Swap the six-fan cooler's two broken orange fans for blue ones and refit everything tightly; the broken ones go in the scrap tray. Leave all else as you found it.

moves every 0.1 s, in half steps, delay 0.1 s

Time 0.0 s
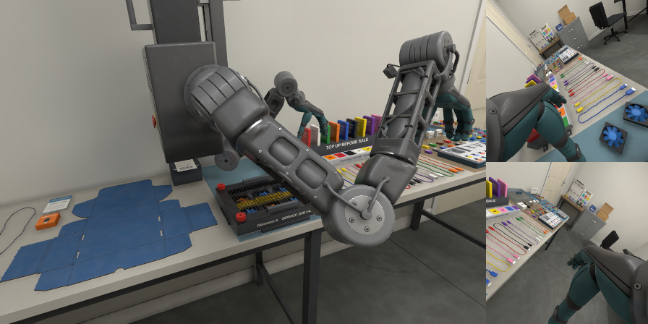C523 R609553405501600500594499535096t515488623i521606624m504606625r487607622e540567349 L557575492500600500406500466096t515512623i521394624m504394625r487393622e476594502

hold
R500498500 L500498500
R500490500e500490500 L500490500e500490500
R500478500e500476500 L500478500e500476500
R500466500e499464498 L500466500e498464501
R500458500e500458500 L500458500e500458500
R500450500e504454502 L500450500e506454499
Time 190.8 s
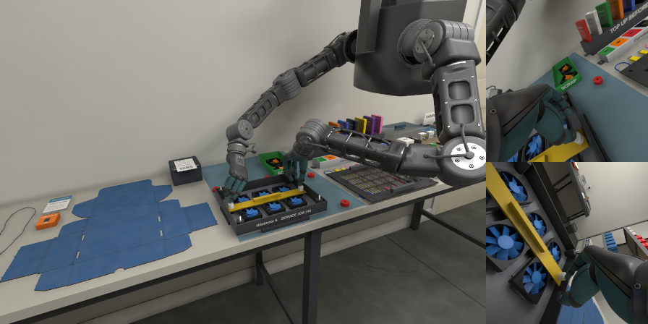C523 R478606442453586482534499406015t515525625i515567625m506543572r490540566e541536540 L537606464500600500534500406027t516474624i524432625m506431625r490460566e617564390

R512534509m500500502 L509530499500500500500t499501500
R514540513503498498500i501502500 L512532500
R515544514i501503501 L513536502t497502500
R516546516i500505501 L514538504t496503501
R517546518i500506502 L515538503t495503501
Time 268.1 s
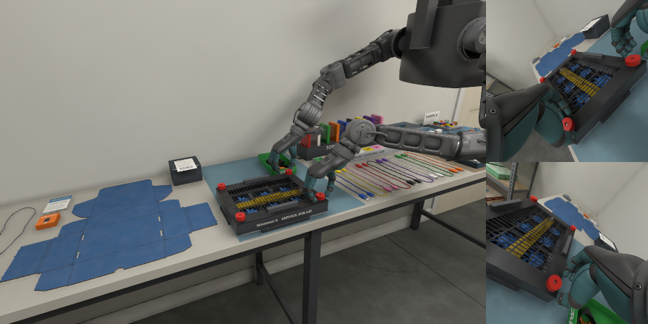C523 R529605486499600503403500475029t515525624i520570626m504568625r488568621e598532567 L549605435500600501599500511028t515475624i521432625m504432625r488431622e663565418

R525502463t500505500i500494500m500495500r500495500 Lt500496500i500504500m500505500r500505500
R521502465t500504500i502492499m500495500r500495500 Lt500501500i500504500m500505500r500505500
Rt500504500i503490499m500495500r500495500 L502500492t500502500i500504500m500505500r500505500
Rt500504500m500495500r500495500 Li500504500m500500499r500505500
Rt500504500i503490499m500495500r500495500 Li500504500m500499499r500505500
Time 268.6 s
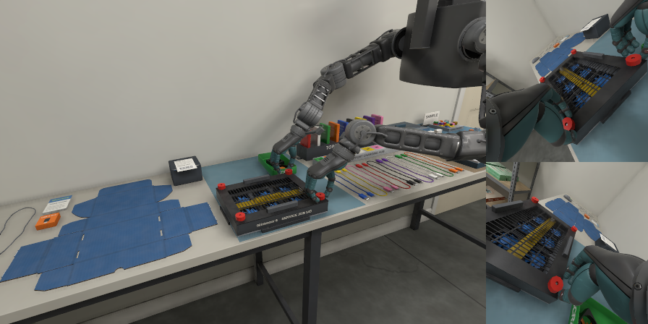C523 R529605486499600502403500475019t515530625i518568627m504561625r488561622e598532567 L549605435500600501599500511024t515477624i521437625m504437626r488438622e662565418

Rt500505500i503489499m500495500r500495500 Li500504500r500505500
R521504469495500496500t500505500i503488499m500495500r500495500 L505500493500506500500t500499500i499500500r500502500
R521504469495514499500t500506500i504487498m500495500r500495500 L505500493500520500500t501491499i499503499m500502500
R522504471495524499500t501507500i504485498m500495500r500495500 L507500492499530498500t501487497i499505498m500504499
R521502472496526498500t502508500i503484498m500495500r500496500 L507500492499532498500i500506498
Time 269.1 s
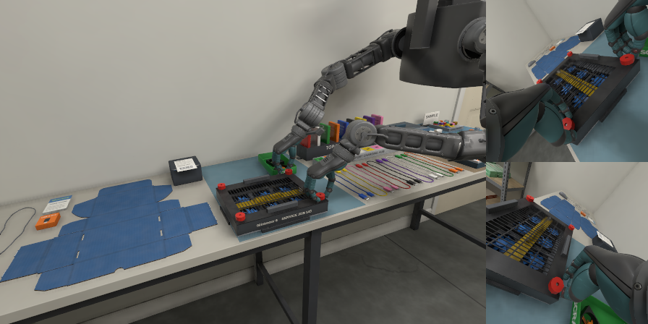C523 R530605485499600502401499487011t512535625i519567628m504553625r488553622e599532564 L549605435500600501600500499021t516474624i521439625m504436625r488442622e662563416

R518504471496526498500t503509499i502483497 L505498493500532500500t500488497i500508497m500504498
R516504472495526499500t504511497i501482495m500497499 L505498493500530500500t499486496i500509497m500505498
R515504475495518499500t507519494i501477494m501496498 L502498492500522500500t499485496i499510497m500506498
Rt509529488i500472490m501493496 L502498492500512500500t498483495i499511496m501506498
R513502474496500498500t509529488i500472490 Lt498481494i499512496m501507498
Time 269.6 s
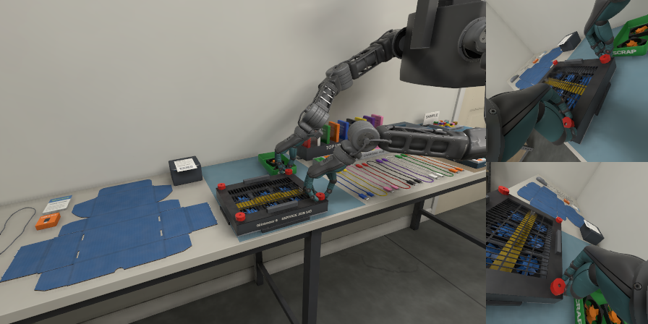C523 R531605485499600502400499507000t509541624i519560628m504550625r488551622e601533558 L549605436500600501597500477018t518471624i521440625m504437625r488442622e662561413

Lt498480493i500513495m501507497
R508500474 Lt498478493i500515495m501510497r500502500
Rm500490495r500496500 Lt497478493
hold
hold
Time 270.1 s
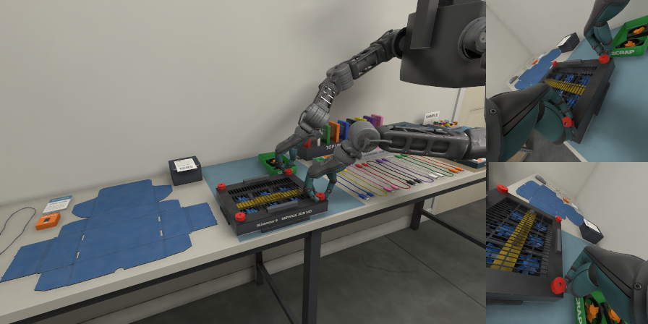C523 R531605485500600502400500508000t509544623i516554626m502552626r488548622e601533557 L549605436500600501597500477017t518471624i522441625m504437625r488444622e662561413

Rt509523490i503482493m502492496r500503500 L499498491
hold
Rm502491496r500499500 L499498491
hold
Lt496478492
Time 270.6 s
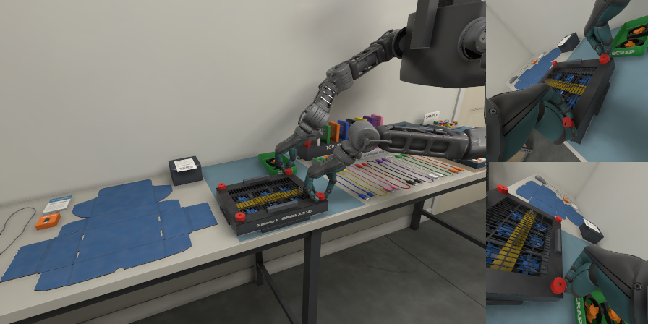C523 R531605485500600502400499508000t509544623i516554626m503552626r488548622e601533557 L549605436500600501597500477017t518471624i522441625m504438625r488444622e661561413

R508500477
R503500494t508513494i504490495m501497497r499506501
R498498508495494499500t507494500i504505499m501510500r499516501
R496498509497484499500t505480501i502516500m501517500r500519501e484496537
R498498501499472498500t503478502i501518500r500519500e485494534
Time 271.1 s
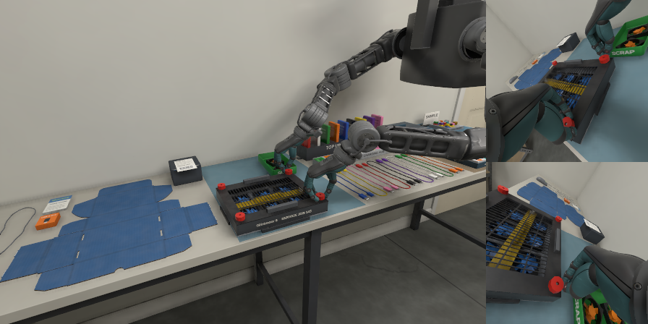C523 R531605487500600501400500499015t515533624i520563625m504564626r487564623e599533563 L549605435500600501597500477017t518471624i522441625m505437626r488444622e661561413

R499500498500466500500t501481501m501511499r501511499 Lt495478492m500510495
R500502500500466500500t500493501m500505500r500505499
R499500498499470498500t500498500
R500500496499474498500m500501500 L499498491
R504500491
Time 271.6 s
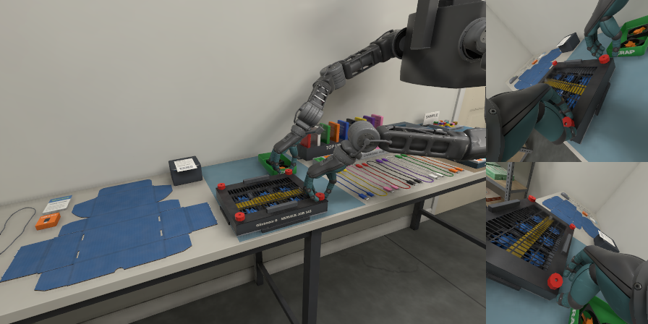C523 R530605487500600501404500473034t515522624i520572625m504571625r487572622e597533570 L549605435500600501597500477017t517471624i522441625m504437625r488444622e661561413

R509500483498494501500 Lt494479493
R511498475i501499500
R513498471
R513498471
R515498470i504499500
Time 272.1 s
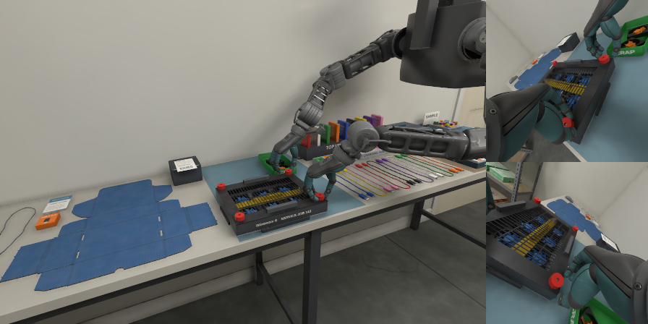C523 R531605486499600502404500473034t515522624i518572625m504572625r487572622e597533569 L549605436500600501597500477017t516471624i522442625m504438625r488444622e661561413

R514498469
R514498469496496498500i505498500 Lt495477492i498512495m501510496
Ri505498501
Ri506498501
hold
Ri506498500
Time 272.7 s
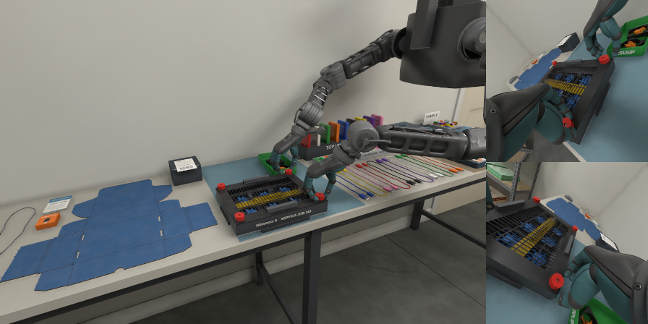C523 R531605486499600503403500474034t515522624i519571626m504572625r487572622e598533568 L549605436500600501597500477017t516471624i521442625m504438625r488444622e661561413

R515500470i506498500
R511498482i505498500
R504496495i506498499
R502494496e493492516
R503490494 Lt494478492
R502492492i498500500
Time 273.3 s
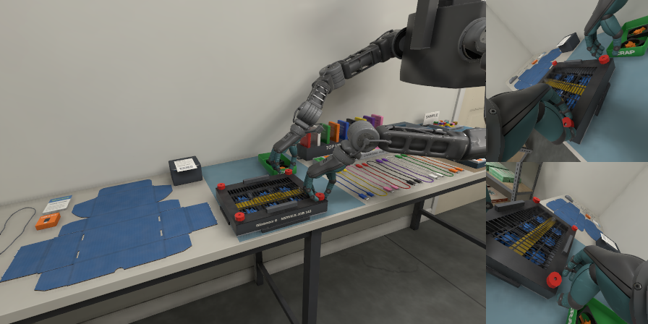C523 R531604486500600501404500472033t515522624i525570625m504572625r487572622e596532571 L549605436500600501597500477017t516471624i521440625m504437625r488444622e661561413

R504498486i497502500
R508500477i497502500
R508500477i498501500
R505502485
R502504492
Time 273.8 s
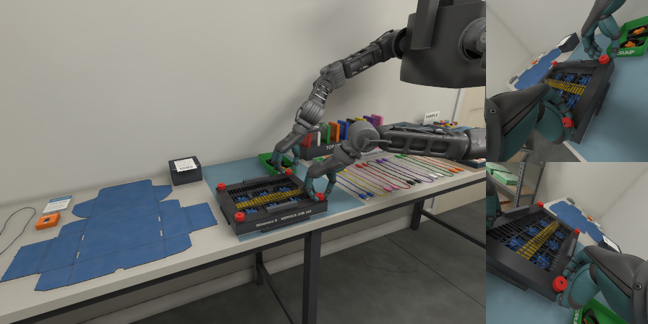C523 R532604483500600500404500472034t515522624i521571625m504572625r487572622e597532568 L549605436500600501597500477017t516471624i521440625m504437625r488444622e661561413

hold
R500500493
hold
hold
R501500497
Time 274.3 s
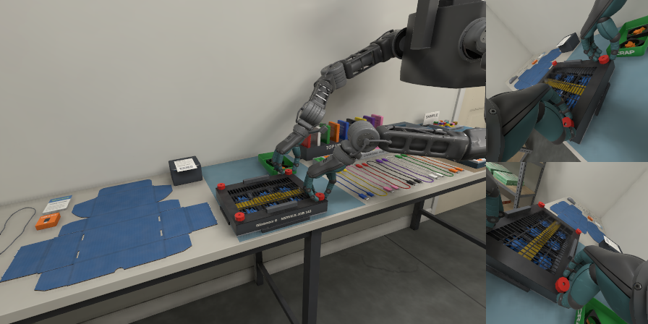C523 R533604482500600500404500472034t515522624i521571625m504572625r487572622e598532567 L549605436500600501597500477017t516471624i521440625m504437625r488444622e661561413

hold
hold
hold
R500500496
R500500493 Lt493479492m501512495
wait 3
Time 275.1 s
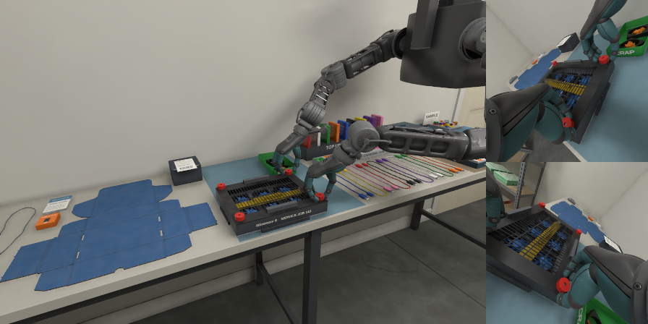C523 R533604482500600500404500472034t515522624i521571625m504572625r487572622e598532566 L549605436500600501597500477017t516471624i521441625m505437625r488444622e661561413

R499502494t500505500i500496500m500495500r500495500
R498502489
R501502490i500496500m500495500r500495500
Rt500499500i500496500m500495500r500494500
Ri500496500m500495500r500495500
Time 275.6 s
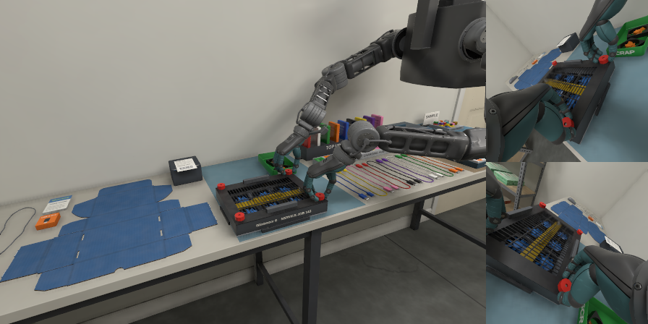C523 R533605481500600501404501472025t515525624i521566625m504564625r487564622e598532565 L549605436500600501597500477017t515471624i521441625m505437625r488444622e661561413

Ri500496500m500495500r500494500
Ri500496500m500495500r500494500
R500500496500502500500i500496500m500499500r500494500
R500500496500514500500t500505499i500499499m500499499r500498500
R501500497500526500500t501515497i500495498m500496498
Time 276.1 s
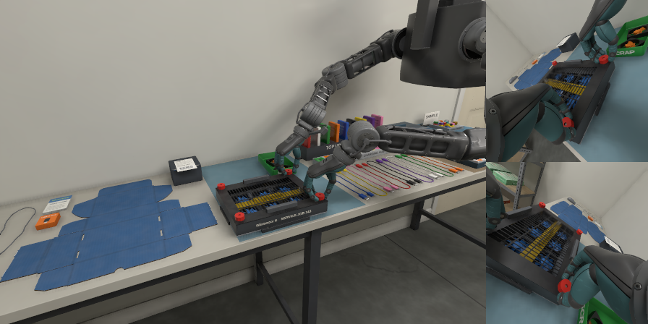C523 R532605481500600501403500476023t515524624i521562625m504562625r487557622e599532564 L549605436500600501597500477017t515471624i521441625m505437625r488444622e661561413

R501500497500532500500t502520495i499492497m500494498
R499498498500532500500t503517496
R499498498500532500500t503518495i499490497m501491497r500499500
R499500498501528502500t504520494i500489497m501490496
R499500498501518502500t505522493i499488496m500489495
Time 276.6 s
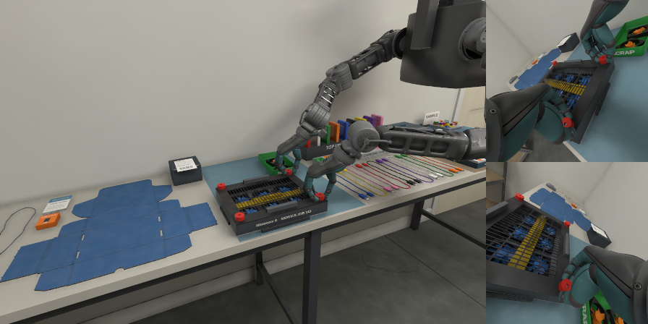C523 R532605481500600501400500505019t512528624i522560625m504563626r487557622e602533556 L549605436500600501597500477017t515471624i521441625m505437625r488444622e661561413

Rt506524492m500488495
Rt507524492i499489496
Rt508524492
Rt506518495i499491497m500491497 Lt494484495i500510497m500509496
Rt502506499i499497499m500497499 Lt498495499i500503499m500503499
Rt500499500i499501500m500501500r500501500 Lt500501500i500499500m500499500r500499500
R498500501t500497500i500503500m500503500r500504500 Lt500503500i499497500m500497500r500496500
Rt500495500i500505500m500505500r500506500 Lt499505500i499495500m500495500r500494500
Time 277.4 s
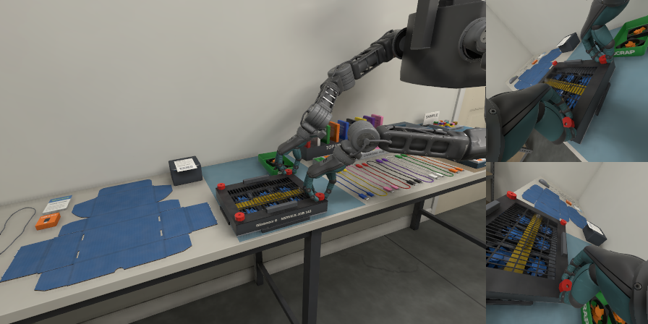C523 R532605481500600501400500506022t511526624i521562625m504564626r487557622e602533555 L549605435500600501597500477021t516472624i522438626m505435626r488443622e661561413

Rt502484500i500519500m500518499r500519500 Lt499516499i499481499m500483499r500481500
Rt503473499i500529500m500522499r500532500 Lt499525500i499467498m500474500r500474501
Rt503478500i500526500m500523499r500529500 Lt500523500i500470498m500477500r500470500
Rt502488500i500514500m500515500 Lt500514500i500486500
Rr500507499 Lt500505500i500499501
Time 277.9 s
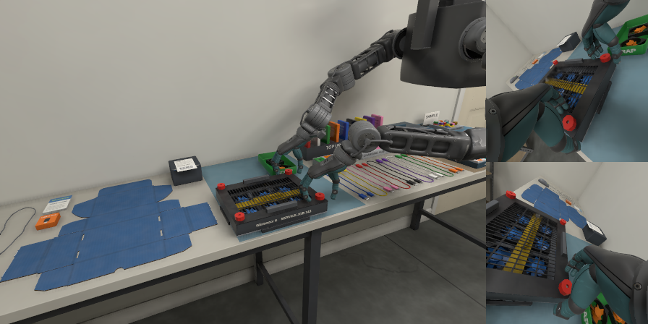C523 R532605481500600501400500506076t515500624i521592625m504590625r487591622e602533555 L549605434500600500597500477077t515498624i521404624m504408626r488411623e661561412

Rm500502500
Rt500501500
hold
hold
R500496500 L500496500
R500470500 L500470500
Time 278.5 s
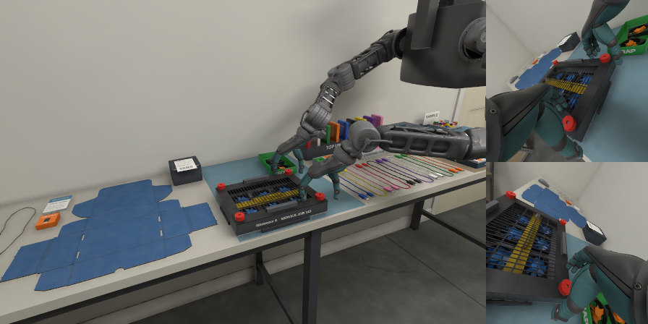C523 R532604481500600501400500506079t515500624i521594625m504594625r487595622e602533555 L549605434500600501597500476080t515501624i521406626m504406625r488405622e661561412

R503438501e479470524 L503440501
R509412504e471460538 L509414504
R521404509499500498500e469458546 L521402509
R538404513 L539404515
R548412516 L549412518
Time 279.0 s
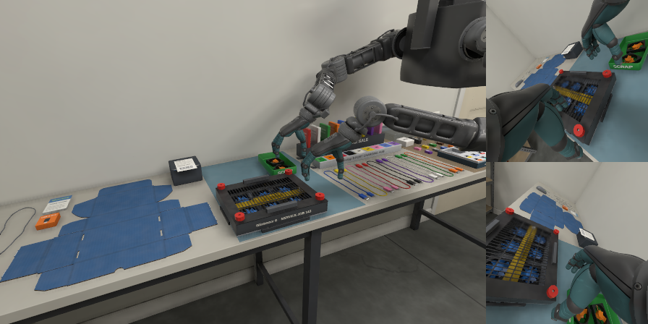C523 R538580483500600500400500506079t515500624i521594625m504594625r487595622e595524566 L555581437500600500597500477080t515501624i521406626m504406625r488405622e662556407

R544432516 L544432516
R532454511 L530454512
R515478505 L515478505
R505492501 L505492501
hold
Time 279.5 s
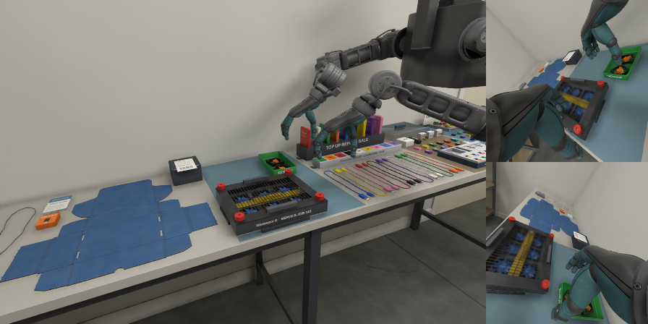C523 R544572485500600500400500506079t515500624i521594625m504594625r487595622e593520572 L561572439500600500597500477080t515501624i521406626m504406625r488405622e665553404

R500500500
hold
hold
L499502503
R498502501 L499502505
R499502503 L497500506
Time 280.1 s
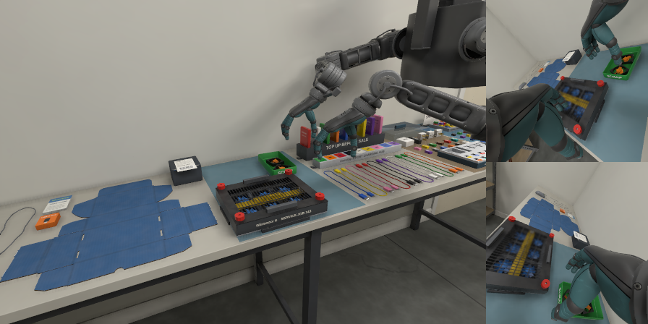C523 R544572485501600500400501506079t515500624i521594625m504594625r487595622e593520572 L561573439500600500597500476080t515501624i521406626m504406625r488405622e665553404

L498500504
hold
hold
hold
hold
